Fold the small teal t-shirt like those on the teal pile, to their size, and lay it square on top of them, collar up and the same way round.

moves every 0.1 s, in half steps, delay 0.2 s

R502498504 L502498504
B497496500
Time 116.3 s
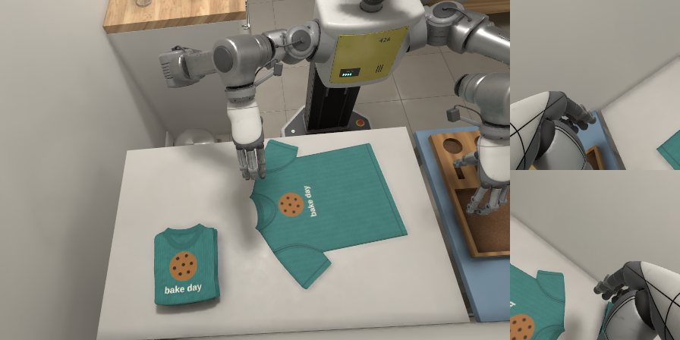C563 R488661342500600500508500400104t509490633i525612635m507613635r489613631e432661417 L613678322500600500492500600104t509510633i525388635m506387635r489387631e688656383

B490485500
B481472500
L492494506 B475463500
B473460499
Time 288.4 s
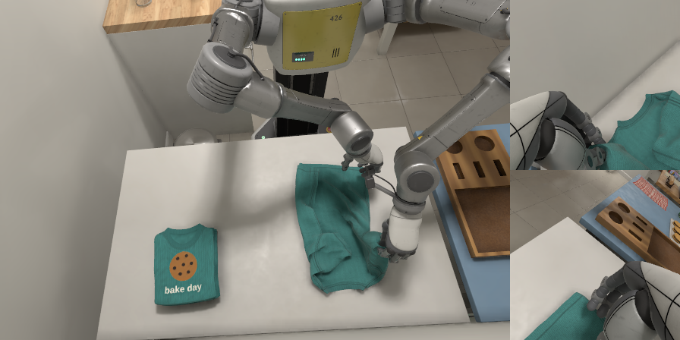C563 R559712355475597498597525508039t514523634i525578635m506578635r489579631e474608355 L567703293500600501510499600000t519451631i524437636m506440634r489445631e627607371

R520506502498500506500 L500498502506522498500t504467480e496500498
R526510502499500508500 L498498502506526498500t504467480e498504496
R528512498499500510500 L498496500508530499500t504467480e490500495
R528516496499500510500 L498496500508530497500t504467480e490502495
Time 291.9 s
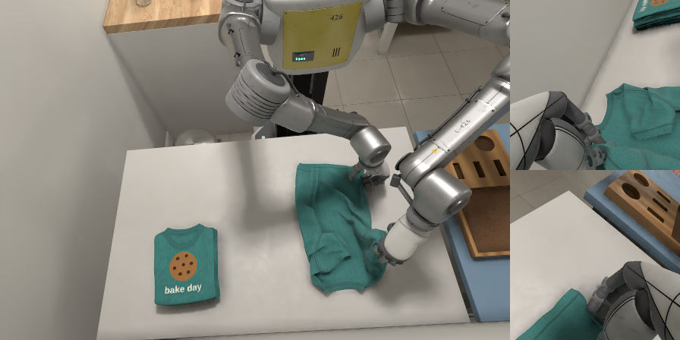C563 R566728353468595497594532508037t514524634i525577635m506577635r489578631e488618352 L567703293509599512560485579000t519450631i525437636m507440635r489445631e627610370

R492506505503500468500 Lt504467480
R492506505504500476500 Lt504467480
R494506504503502484500 Lt504467480
R498502502501502490500 L500498504500502500500t504467480
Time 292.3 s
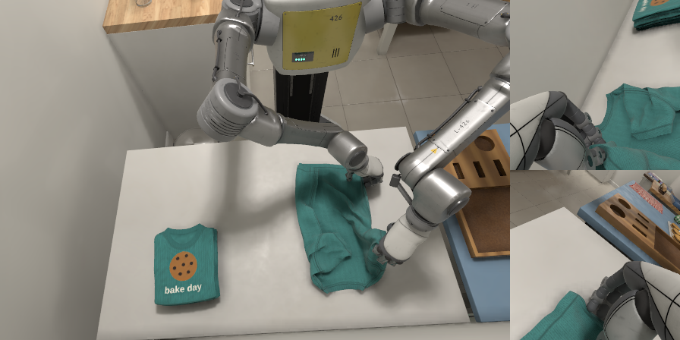C563 R565729354489599499599511508037t514524634i525577635m506577635r489578631e472628349 L567703293509599512560485579000t519450631i525437636m507440635r489445631e627610370

Lt504467480
R500500504500500498500 Lt504467480
Lt504467480
Lt504467480
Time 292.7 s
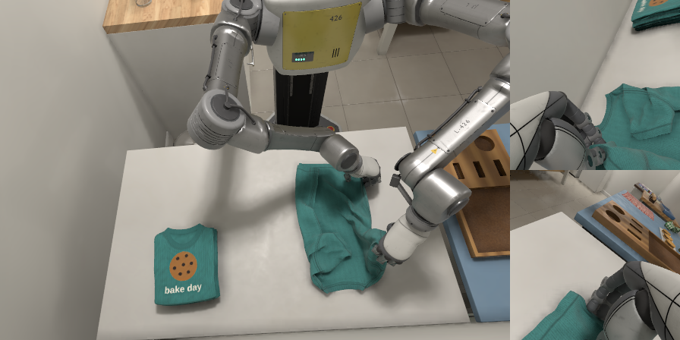C563 R565730354494600500600506508037t514524634i525577635m506577635r489578631e468633349 L567703293509599512560485578000t519450631i525437636m507440635r489445631e627610370

Lt504467480
Lt504467480
Lt504467480
Lt504467480
Lt504467480
Lt504467480
Lt504467480
Lt504467480
R500500502 Lt504467480
R500502502 Lt504467480
R500504502 Lt504467480
R500506502 Lt504467480
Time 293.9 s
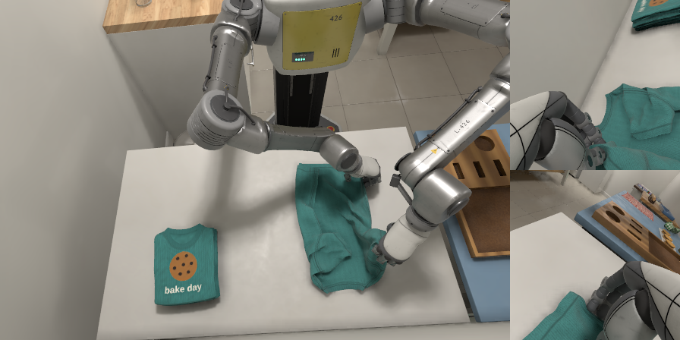C563 R565730354494600500600506508037t514524634i525577635m506577635r489578631e468633349 L567703293509599512560485578000t519450631i525437636m507440635r489445631e627610370

R498506504 Lt504467480
R498504504 Lt504467480
R498504502 Lt504467480
Lt504467480
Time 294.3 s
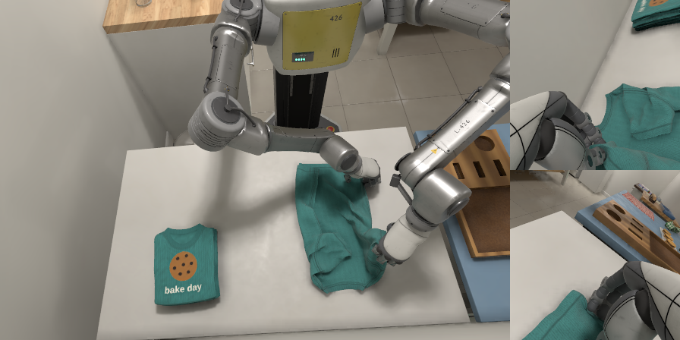C563 R565731354494600500600506508037t514524634i525577635m506577635r489578631e467634349 L567703293509599512560485578000t519450631i525437636m507440635r489445631e627610370

R498504502 Lt504467480
Rm501499500r500499500 Lt504467480
Rt500501500r500497500 Lt504467480
Rt501516497i499492499m500496499r500494500 Lt504467480
Rt503529491i498484496m499492497 Lt504467480
Rt504535487i498479494m499489497r500496500 Lt504467480
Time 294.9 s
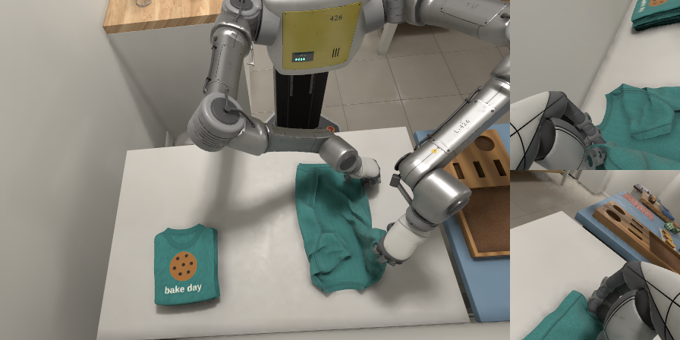C563 R565731354495600500600505508035t514525634i525576635m507576635r489576631e467635348 L567703293509599512560485578000t519450631i525437636m507440635r489445631e627610370

Rt502526488i499483494m500490497r500496500 Lt504467480
R500500504t500513495i499490497m500494499r500495500 Lt504467480
R500502504t499507498i499492498m500497500r500495500 Lt504467480
Rt498501501i500495500m500498501r500496500 Lt504467480
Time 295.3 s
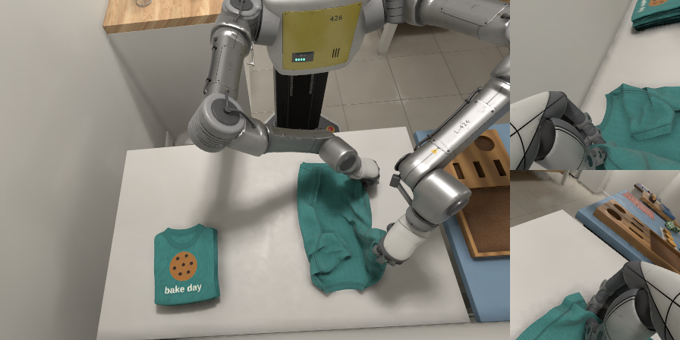C563 R565732354494600500600506507001t519548628i524564633m506567632r489569631e467635348 L567703293509599512560485578000t519450631i525437636m507440635r489445631e627610370

Rt498497502i500497500r500496500 Lt504467480
R498504502t498496502i500498500 Lt504467480
Rt498496502i500500501m500500501r500499500 Lt504467480
Rt498490504i501505502m500502502r500504500 Lt504467480
Rt498490503i501504502 Lt504467480
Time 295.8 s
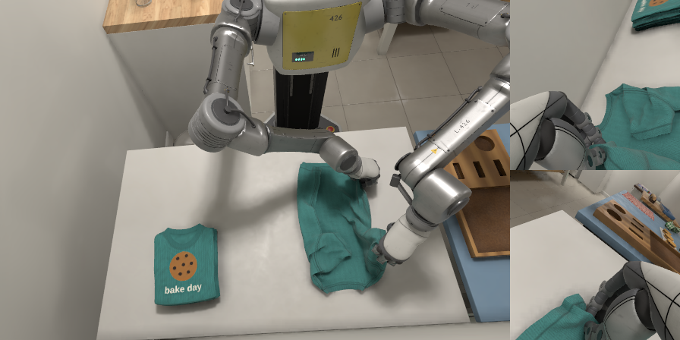C563 R565732354494600500600506508004t518544631i524563634m506565634r489563631e467635348 L567703293509599512560485578000t519450631i525437636m507440635r489445631e627610370

R498504502t499493502r500501500 Lt504467480
R498504502t500498501m500501501r500497500 Lt504467480
Rt501511497i500497499m500498499r500495500 Lt504467480
R498504502t502520493i499492497m500495498r500496500 Lt504467480
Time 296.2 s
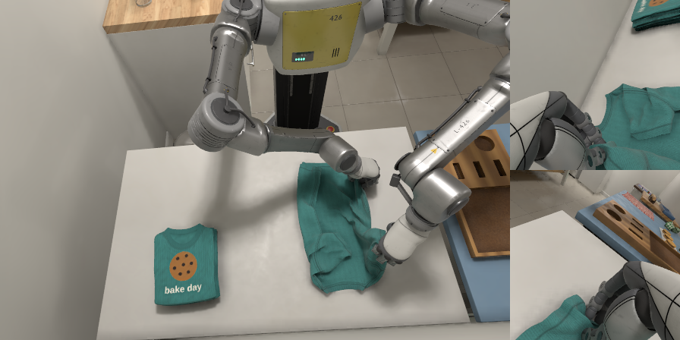C563 R565732354494600500600506508012t516537634i524563635m506566635r489566632e467635348 L567703293509599512560485578000t519450631i525437636m507440635r489445631e627610370

R498502502t502523491i498489496m500493498r500497500 Lt504467480
Rt503529485i498484493m500491497 Lt504467480
R498502502t504534480i497480490m500490495 Lt504467480
Rt504535479i497479490m499490495r500499500 Lt504467480
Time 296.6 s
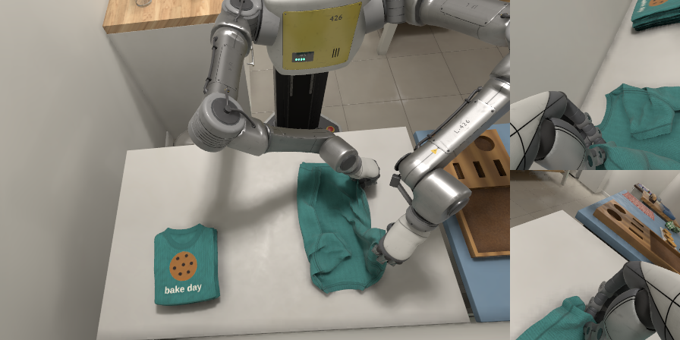C563 R565732354494600500600506508001t518545632i524562634m506562634r489561632e467635348 L567703293509599512560485578000t519450631i525437636m507440635r489445631e627610370

Rt504535479i498478490 Lt504467480
Rt504534480r500499500 Lt504467480
R500504502t504534480m500491496 Lt504467480
Rt504534480i500476490r500499500 Lt504467480
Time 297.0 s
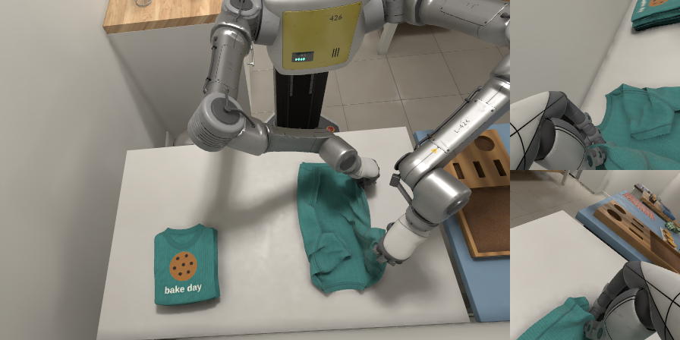C563 R565732354494600500600506508000t518547631i520563634m505561633r489560632e467635349 L567703293509599512560485578000t519450631i525437636m507440635r489445631e627610370

Rt504534480 Lt504467480
Rt504535479i499476489r500499500 Lt504467480
Rt504535479m500490496r500499500 Lt504467480
Rt504535479i498476489 Lt504467480
Rt504535479r500499500 Lt504467480
Rt504535479i497476489m500489495 Lt504467480
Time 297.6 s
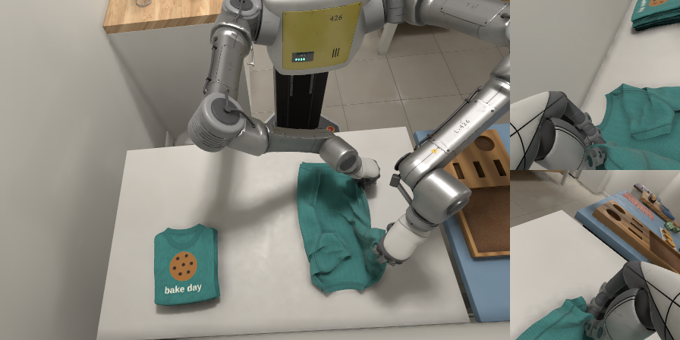C563 R565732353494600500600506507000t518547631i523562635m505560634r489558632e467635348 L567703293509599512560485578000t519450631i525437636m507440635r489445631e627610370

R498502504t504535479 Lt504467480
Rt504535479r500499500 Lt504467480
Rt505535479 Lt504467480
R498502506t505535479 Lt504467480
R497500508t505535479i496476489 L500498504t504467480
R497496510500498498500t505535479 L498498506t504467480
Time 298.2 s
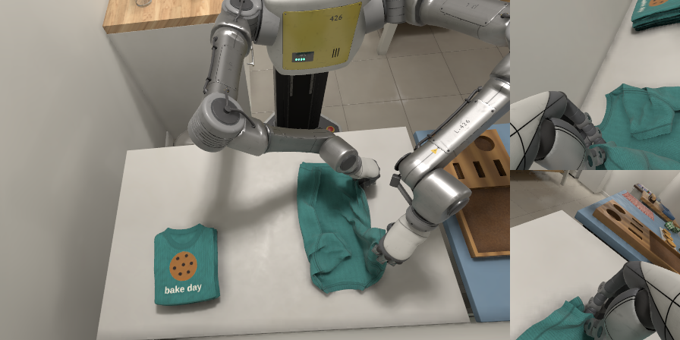C563 R565732354494600500600506507000t518548632i525562635m505560634r489557632e467635348 L567703293509599512560485578000t519450631i525437636m507440635r489445631e627610370

R497490514t505535479 L497498508t504467480
R497484518500500496500t505535479i497474488 L495498510t504467480
R496482522500500494500t505535479m500489495 L493500511498498500500t504467480
R494482522501500492500t505535479r500499500 L491500513t504467480
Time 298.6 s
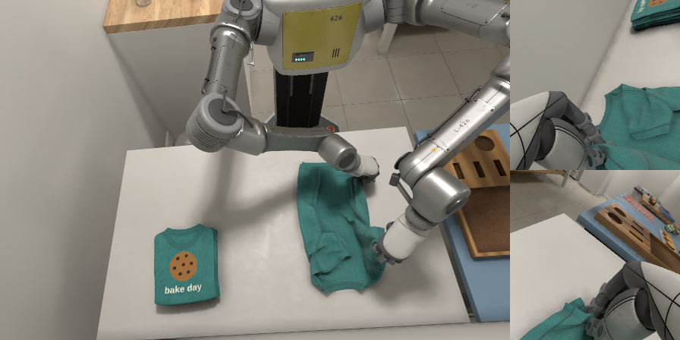C563 R565730356496600500600504508000t518549632i524562635m505560634r489557632e465636349 L566703294509599512560485578000t519450631i525437636m507440635r489445631e627609370

R492482521501500490500t505535479m500488495 L487500513498500502500t504467480e490494497
R490484519501500488500t505535479 L483502511496500502500t504467480e490496497
R489488517501498486500t505535479m501487494 L477504510496500502500t504467480e488502495
R487490517501498484500t505535479r500499500 L471508510496500504500t504467480e485506491
